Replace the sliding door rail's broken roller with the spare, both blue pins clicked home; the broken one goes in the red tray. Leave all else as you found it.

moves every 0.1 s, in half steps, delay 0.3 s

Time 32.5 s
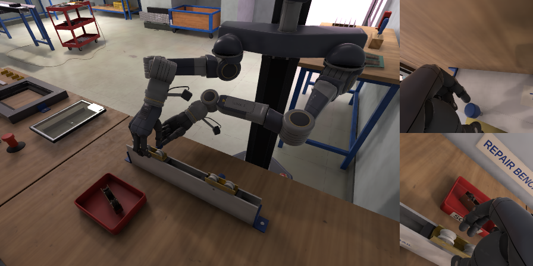C540 R460611367500600499447499415037t515520625i524572625m506572625r490540566l479539560e452586461 L465623382445497416560429463019t515478625i515431625m506457573r490459564l478461559e574606380

R502444501 L484512498
R504460501e503494480 L482508489
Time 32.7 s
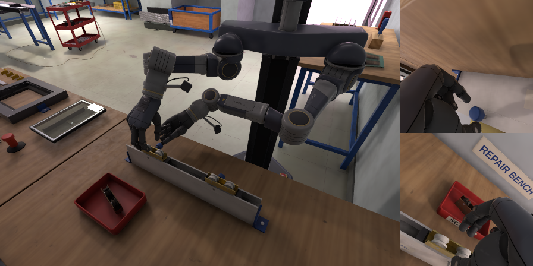C540 R460604367500600499447499415037t515521625i524572625m506572625r490540566l479539560e452582459 L465625385445497416561429463017t515477625i516431625m506457574r490459565l478461559e573606381

R504478501e501510482 L487504486
Re500506492 L488500476l500500501
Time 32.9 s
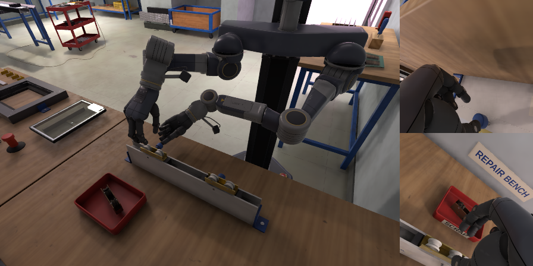C540 R460597367500600499447499415036t515521624i524572625m506572625r490540566l479539560e453579458 L463627385445497416560429463016t515475625i516431625m506457574r490460566l479461559e572607383

R499502498 L487500470t498497500
L486498467t498495499
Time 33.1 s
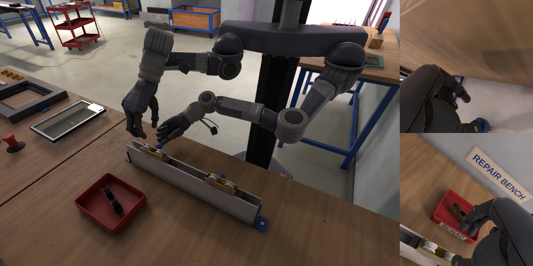C540 R460593367500600498447499415036t515521624i524572625m506572625r490540566l479539560e453580456 L461628385445496416561429463019t516478625i516431625m506456574r490460566l479461559e571607384

L490498477t498495499
Lt498493499
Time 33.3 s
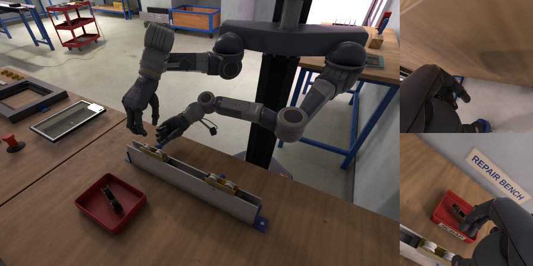C540 R460593367500600499447499415036t515521624i524572625m506572625r490540566l479539560e453580456 L461628384446496416561429464020t516479625i516431625m506456574r490460566l478461559e571607384

hold
Lt498493500
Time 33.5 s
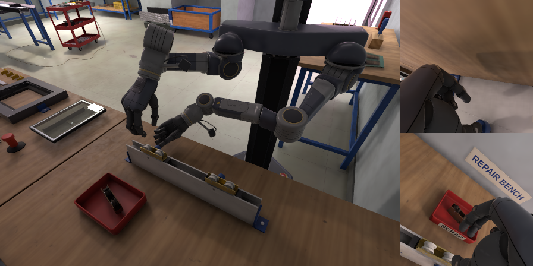C540 R460593367500600499447499415036t515521624i524572625m506572625r490540566l479539560e453580456 L459628383446496416561429464020t516479625i516431625m506456574r490460566l478461560e570607384

Lt498493499
Lt498492499
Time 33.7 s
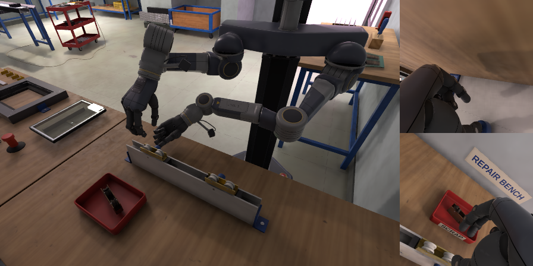C540 R460593367500600499447499415036t515521624i524572625m506572625r490540566l479539560e453580456 L460628382446496416561430464019t516478624i516431625m506456574r490460566l478461560e570607384

R499502498
Lt498491499
hold
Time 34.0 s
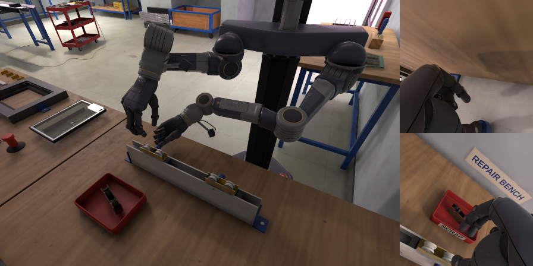C540 R460593367500600499447499415036t515521624i524572625m506572625r490540566l479539560e453580456 L460628382446496416561430464019t516478625i516431625m506456574r490460566l478461560e570607384

Lt497491499
Lt497490499
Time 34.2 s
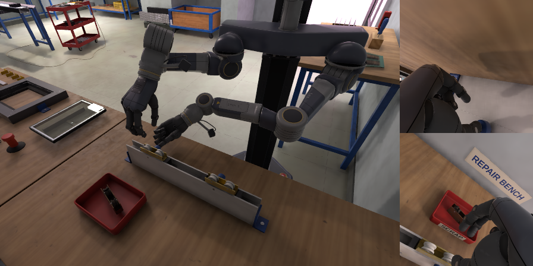C540 R460593367500600499447499415036t515521624i524572625m506572625r490540566l479539560e453580456 L460628382446496416561430464018t515477625i516431625m506456574r490460566l478461560e570607384

hold
Re500510494
Re500524485 Lt497490498
Re501528480 Lt497490498
R501492502t500496500i500504500m500504500e503518482 L500498494t497497498i499493500
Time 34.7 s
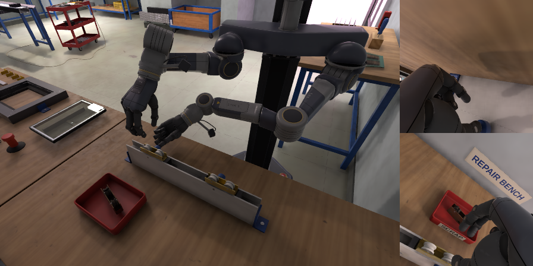C540 R460593367500600499447499415036t515521624i524572625m506572625r490540566l479539560e453581455 L460628382446496416561430464018t515477625i516431625m506456574r490460566l478461560e570607384

R504474507e503498488 L513498514t497498498e503496495
R507456512 L527494540t499502499
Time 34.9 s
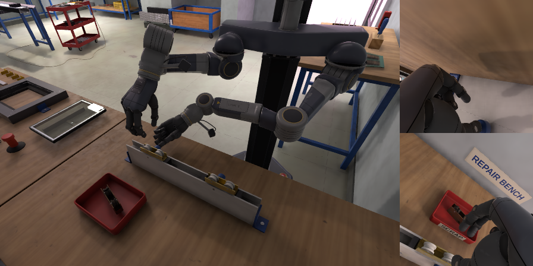C540 R460593367500600499447499415036t515521624i524572625m506572625r490540566l479539560e453584453 L460628382446496416561430464018t515477625i516431625m506456574r490460566l478461560e570607384

R514446516 L539482562t501507501
R516448519e505486483 L545470570t502508501i500499500
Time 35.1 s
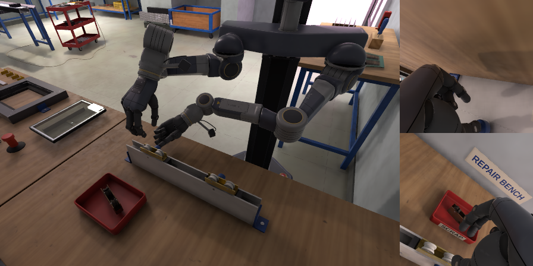C540 R460592367500600499447499415039t515520624i524574625m506574625r490540566l479539560e453584452 L460628382446496416561429464016t513473624i515428626m506456575r490460566l478461560e571607383

R513452514e507494475 L542454567t502506501
R508468508e506500477 L536454559
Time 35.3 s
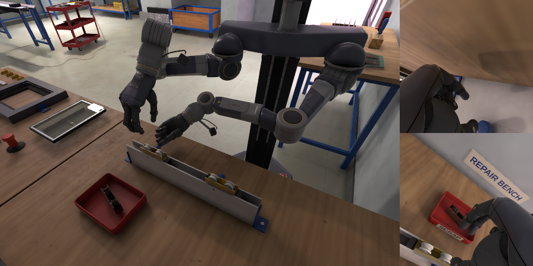C540 R460587368500600499447499415043t515518624i524576625m506576625r490540566l479539560e454581451 L463627388445497416561429463020t513475623i515424625m506456575r490460566l478461560e571607383

R505484505 L529464547
R503494503 L519474530
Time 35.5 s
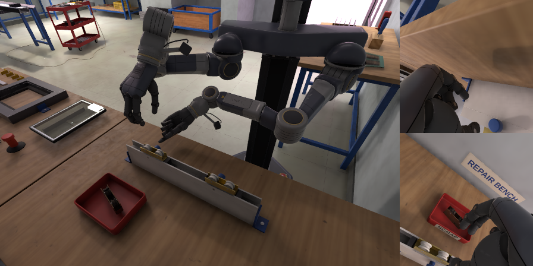C540 R462581370500600498447499415044t515518624i524576625m506576625r490540566l479539560e454580449 L468623395445496417560429463025t514480624i515424625m506456575r490460566l478461560e570606383

L509488513
L503496503
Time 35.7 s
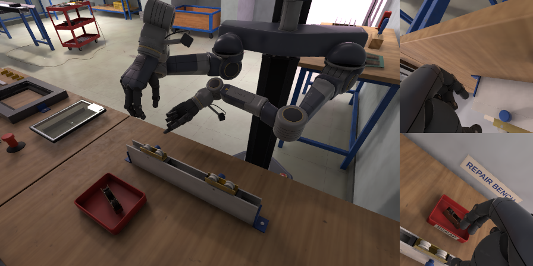C540 R462579371500600498447499415044t515518624i524576625m506576625r490540566l479539560e455580447 L471619401445497417560429463027t515482624i515424626m506456575r490460566l478461560e569604384

hold
hold
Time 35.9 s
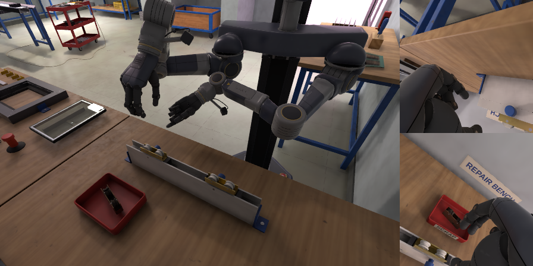C540 R462579371500600499447499415044t515518624i524576625m506576625r490540566l479539560e455580447 L473616404445497416560429463027t515482624i515424626m506456575r490460566l478461560e569604385

hold
hold
R505496503
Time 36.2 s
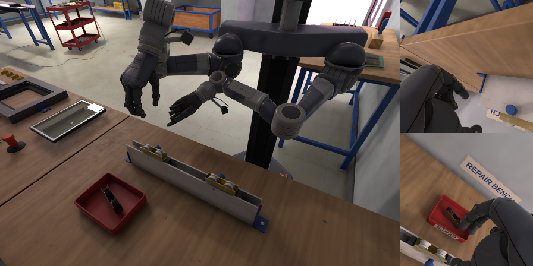C540 R462579371500600499447499415044t515518624i524576625m506576625r490540566l479539560e455580447 L473616404445497416560429463027t515482624i515424626m506456575r490460566l478461560e569604385

hold
hold
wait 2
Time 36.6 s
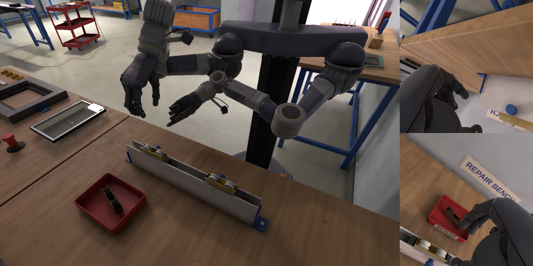C540 R462578371500600499447499415044t515518624i524576625m506576625r490540566l479539560e455580447 L473616404445497416560429463027t515482624i515424626m506456575r490460566l478461560e569604385

hold
hold
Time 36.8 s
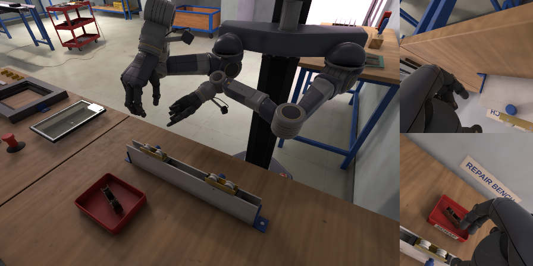C540 R462578371500600499447499415044t515518624i524576625m506576625r490540566l479539560e455580447 L473616404445497416560429463027t515482624i515424626m506456575r490460566l478461560e569604385

hold
hold
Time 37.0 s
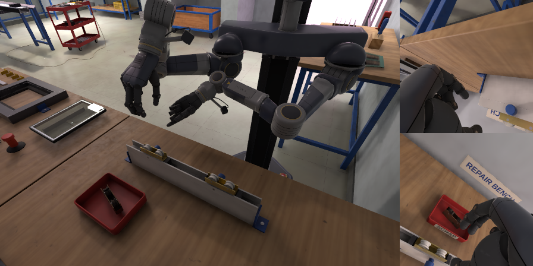C540 R462578371500600499447499415044t515518624i524576625m506576625r490540566l479539560e455580447 L473616404445497416560429463027t515482624i515424626m506456575r490460566l478461560e569604385

hold
hold
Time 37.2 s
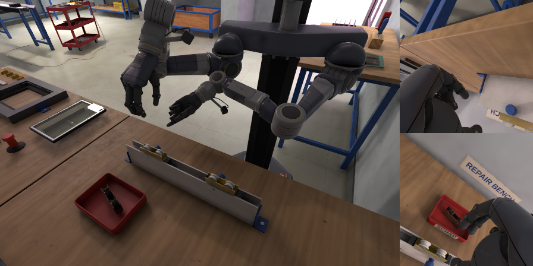C540 R462578371500600499447499415044t515518624i524576625m506576625r490540566l479539560e455580447 L473616404445497416560429463027t515482624i515424626m506456575r490460566l478461560e569604385

hold
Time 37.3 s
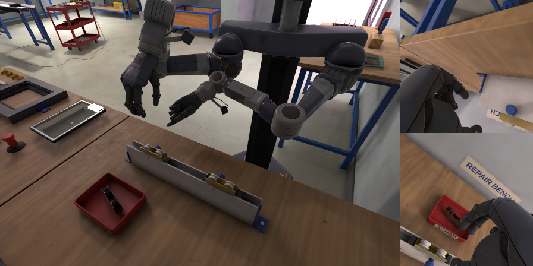C540 R462578371500600499447499415044t515518624i524576625m506576625r490540566l479539560e455580447 L473616404445497416560429463027t515482624i515424626m506456575r490460566l478461560e569604385

hold
hold
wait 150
done
